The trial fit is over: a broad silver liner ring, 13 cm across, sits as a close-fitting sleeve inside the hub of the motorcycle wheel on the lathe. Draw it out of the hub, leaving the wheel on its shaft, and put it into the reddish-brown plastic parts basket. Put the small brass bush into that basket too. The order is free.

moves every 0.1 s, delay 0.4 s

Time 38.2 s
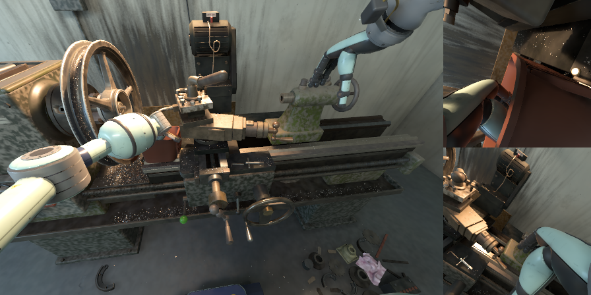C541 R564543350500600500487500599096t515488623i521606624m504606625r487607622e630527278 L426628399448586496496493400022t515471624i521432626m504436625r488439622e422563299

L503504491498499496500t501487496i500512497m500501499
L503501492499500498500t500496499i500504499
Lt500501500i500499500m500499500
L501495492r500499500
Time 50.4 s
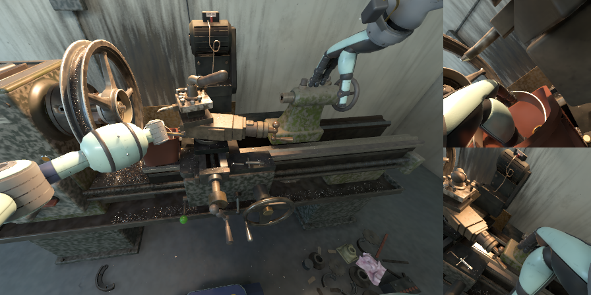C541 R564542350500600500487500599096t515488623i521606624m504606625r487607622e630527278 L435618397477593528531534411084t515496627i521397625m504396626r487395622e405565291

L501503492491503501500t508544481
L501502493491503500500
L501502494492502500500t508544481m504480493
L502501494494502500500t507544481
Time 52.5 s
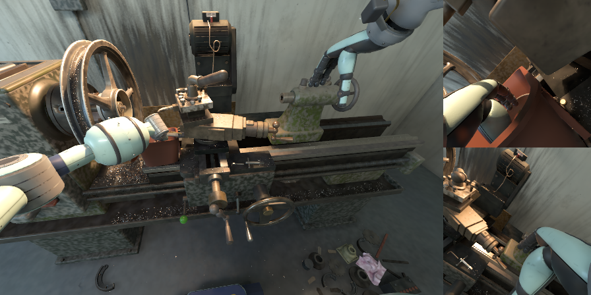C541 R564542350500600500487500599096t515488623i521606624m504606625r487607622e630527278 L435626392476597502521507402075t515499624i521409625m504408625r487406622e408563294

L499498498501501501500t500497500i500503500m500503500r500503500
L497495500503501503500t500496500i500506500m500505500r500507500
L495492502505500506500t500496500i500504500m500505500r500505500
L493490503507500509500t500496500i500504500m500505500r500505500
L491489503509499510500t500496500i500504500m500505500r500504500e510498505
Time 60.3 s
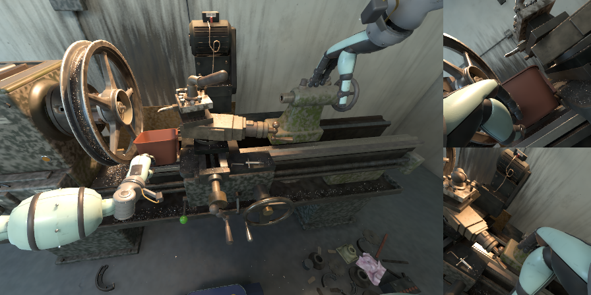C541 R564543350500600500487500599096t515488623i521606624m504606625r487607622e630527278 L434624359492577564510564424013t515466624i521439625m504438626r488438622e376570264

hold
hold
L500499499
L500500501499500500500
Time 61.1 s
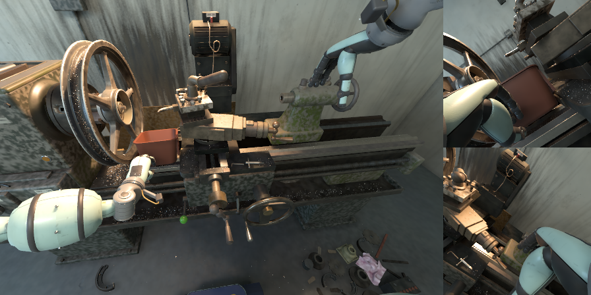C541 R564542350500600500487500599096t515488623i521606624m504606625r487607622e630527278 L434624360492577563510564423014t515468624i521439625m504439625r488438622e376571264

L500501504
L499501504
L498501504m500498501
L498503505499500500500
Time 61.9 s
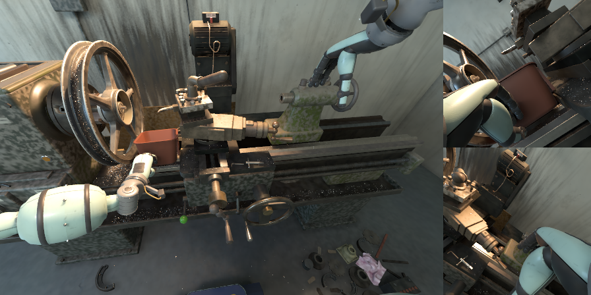C541 R564542351500600500487500599096t515488623i521606624m504606625r487607622e630527279 L434625364492578562510563423012t515468624i521439625m504443623r488439621e378571267

L498500500500500500500
Lm500493503
R500500499
L499501501m499496502
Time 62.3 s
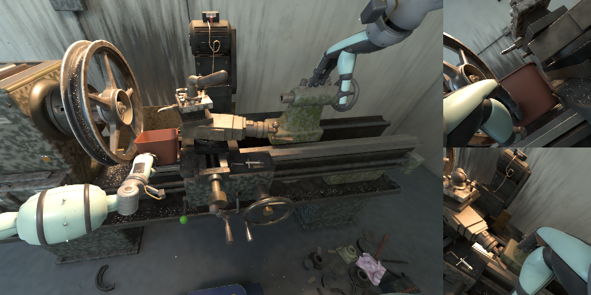C541 R564543351500600500487500599096t515488623i521606624m504606625r487607622e630527278 L435625363492578562510563423013t515468624i521439625m504441624r488438622e378571266

L499503501
L498505502499500500500
L497506503
L497507504
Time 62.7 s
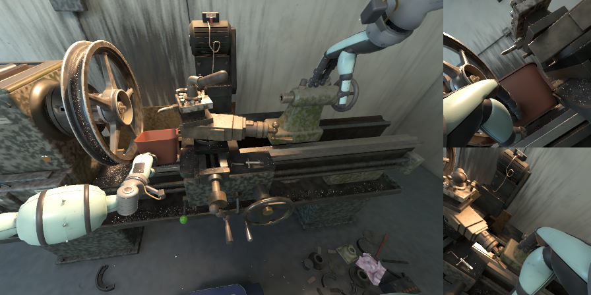C541 R564543351500600500487500599096t515488623i521606624m504606625r487607622e630527279 L435625363492578562510563423014t515468624i521439625m504438626r488438622e378571266

L497508505
L496508507m500493502
L495508508m500491503
L495509509497500499500
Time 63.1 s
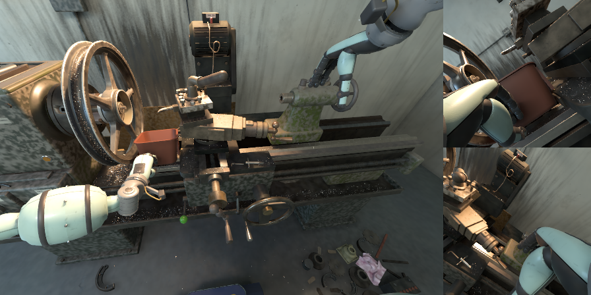C541 R564542351500600500487500599096t515488623i521606624m504606625r487607622e630527279 L434626364492577563509563423013t515468624i521439625m504441625r488438622e378572267

L495510511m499488504
L499501501500500500500m499486505r499497501
Li500497501m499484505r499495502
R499501502 Lr500498500
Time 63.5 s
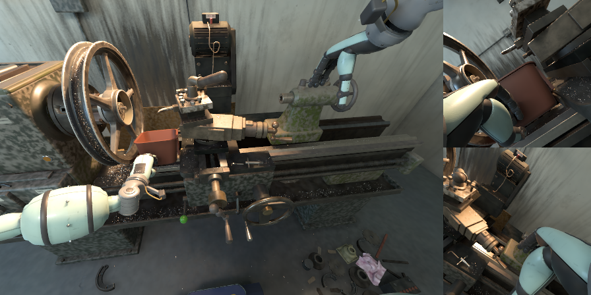C541 R564542351500600500487500599096t515488623i521606624m504606625r487607622e629527280 L434626365491577563510564424011t515468624i521440625m504444623r488441621e378573268

Lr500501500
Li500501500m500490504r500501500
Lr500501500
L499502500t500504500i500497500m500487503r500496500
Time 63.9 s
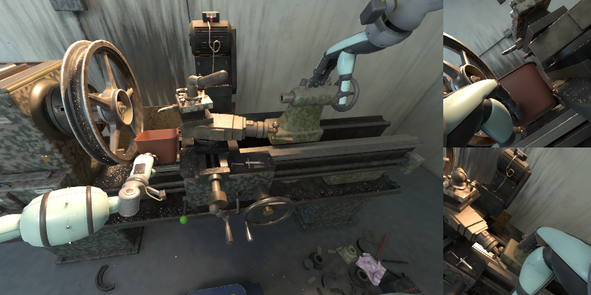C541 R564543351500600500487500599096t515488623i521606624m504606625r487607622e630527278 L435626363491576564510565424014t515468624i521438626m504439625r487437622e379573266

L500500494t500507500i500493500m500482502r500493500
L502494491497500500500t500510500i500490500m500479501r500491500
L505482491495499500500t500511500i500489500m500479499r500490500
L506472494494498500500t500511500i500489500m500481498r500489500e501484511
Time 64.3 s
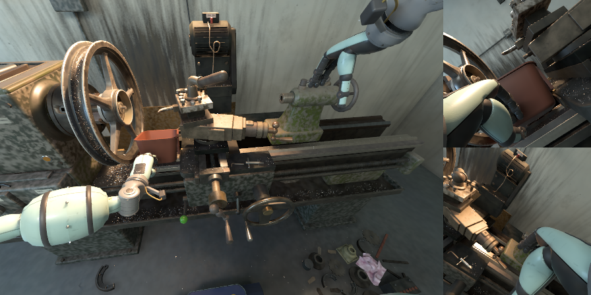C541 R564543351500600500487500599096t515488623i521606624m504606625r487607622e630527279 L435626363491577564510564424016t515469624i521438626m504437626r487437622e378573266

L506468497493498500500t500511500i500490500m500486498r500489500e502480514
L506467500493498500500t500507500m500503499
L505466503493498500500m500511500
L504467507492498500500
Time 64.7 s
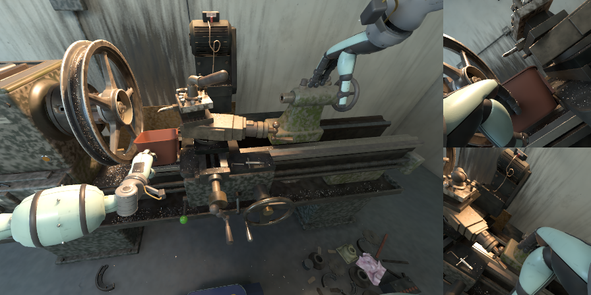C541 R564543350500600500487500599096t515488623i521606624m504606625r487607622e630527278 L436619360490580559511560420048t515481624i521425626m504411626r487425622e377569266

L502472514492497499500
L501479522491497499500m500502500e514483522
L498488528490497499500e518485524
L497495528491498499500e518489522
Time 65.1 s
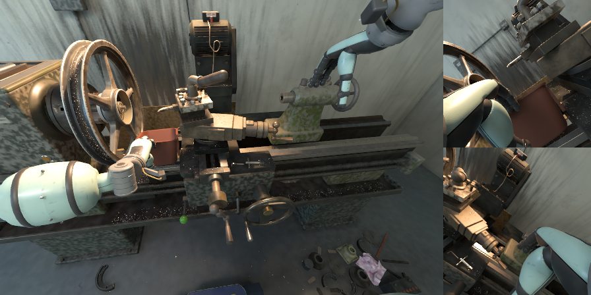C541 R564543350500600500487500599096t515488623i521606624m504606625r487607622e630527278 L438607361489586551513552415056t515488624i521419626m504415625r487418622e377562269

L497499523493498499500
L498499515496499499500
L499497506
L500498500500500500500
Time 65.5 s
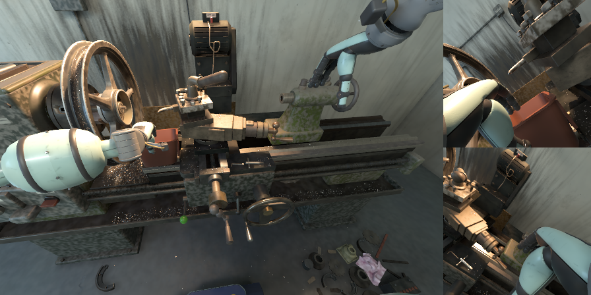C541 R564543350500600500487500599096t515488623i521606624m504606625r487607622e630527278 L438601371488592537518539410055t515488624i521419626m504418625r487417622e381555276

hold
hold
hold
hold
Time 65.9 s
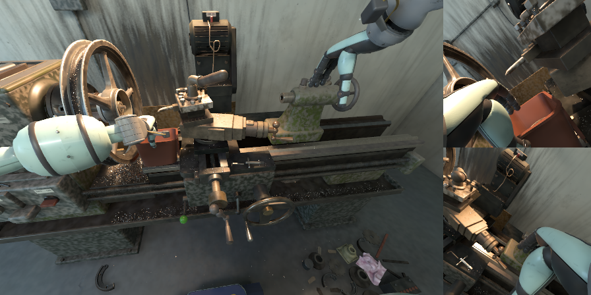C541 R564543350500600500487500599096t515488623i521606624m504606625r487607622e630527278 L437600377489594532519534408055t515488624i521419626m504418625r487417622e384552280

L500501499
hold
hold
hold
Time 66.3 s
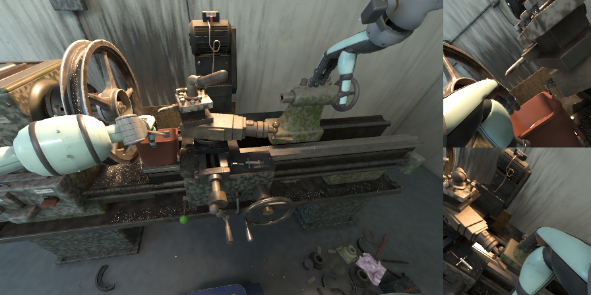C541 R564543350500600500487500599096t515488623i521606624m504606625r487607622e630527278 L437600377489594532519534408055t515488624i521419626m504418625r487417622e385552280

L500504496
L500510494
L500514493
L501515493t500498500i500502500m500501500r500502500
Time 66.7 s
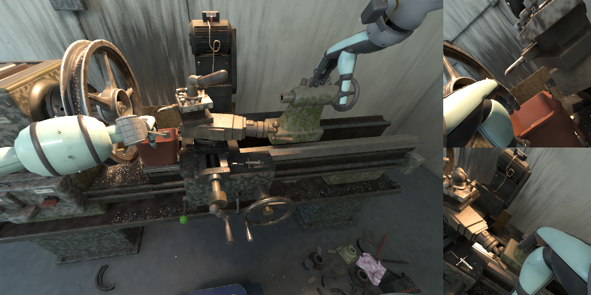C541 R564543350500600500487500599096t515488623i521606624m504606625r487607622e630527278 L437601377489594532519534408055t515488624i521419626m504418625r487417622e385552280

L501516493501499501500t500496500i500504500m500505500r500505500
L501515493t501494500i500503500m500501500r500506500
L501513493t500499500m500501500r500501500
L500510494t500498500i500503500m500503500r500502500
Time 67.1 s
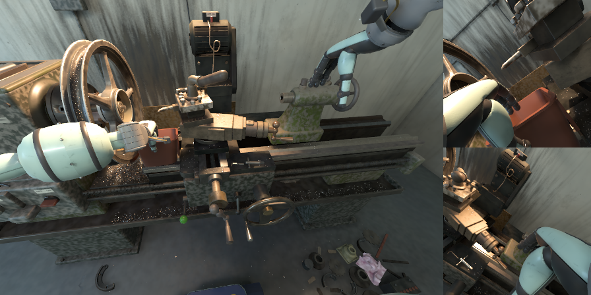C541 R564543350500600500487500599096t515488623i521606624m504606625r487607622e630527278 L437606375489594532519534408054t515488624i521419626m504418625r487418622e384556279

L500508495t500496500i500506500m500505500r500505500
L501505497m500505500e506502505
L501502498t500496500i500504500m500505500r500504500
Lt500499500m500500501
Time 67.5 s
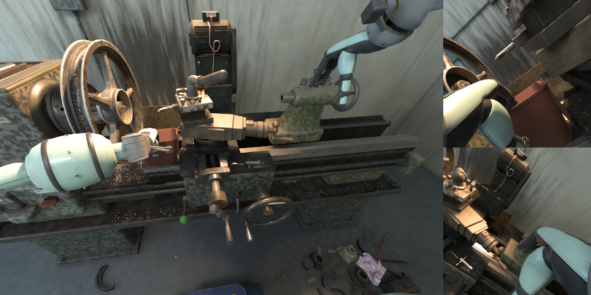C541 R564543350500600500487500599096t515488623i521606624m504606625r487607622e630527278 L437612373488594533520535408047t515484624i521423626m504421625r487422622e384559279

Lt500492499i500506499m500502500
Lt500499500i500504500m500502500r500504500
Lt500497500i500505500m500506500r500506500
Lt500498501i500504500m500505500r500506500
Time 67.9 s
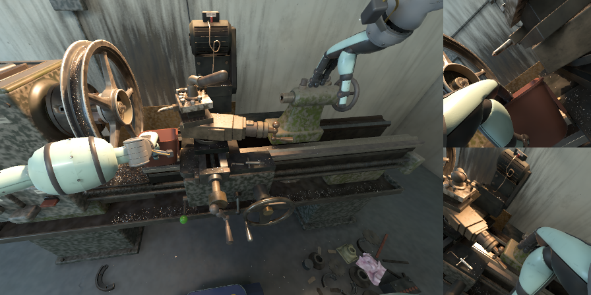C541 R564543350500600500487500599096t515488623i521606624m504606625r487607622e630527278 L437614372488594533520535408037t515480624i521428626m504427625r487427622e384559279

Li500505500m500505500r500506500
Lt500496500m500505500
Lt500495500m500505500
Lt500495499i500502499m500501499
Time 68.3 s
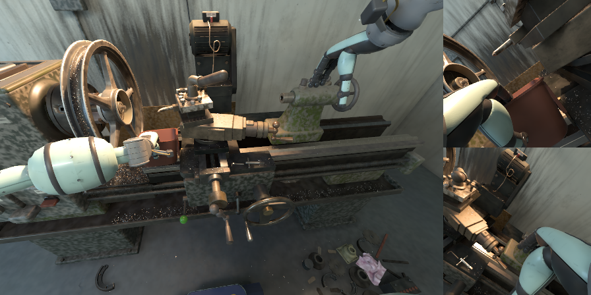C541 R564543350500600500487500599096t515488623i521606624m504606625r487607622e630527278 L437614372488594533520535408028t515476624i521435625m504431626r487433622e384559279

Lt501488497i500506498m500503499
Lt500498500i500503500m500503500r500504500
Lt499498501i500500501m500504501r500506500
Lt499505501i500496501m500504500r500506500
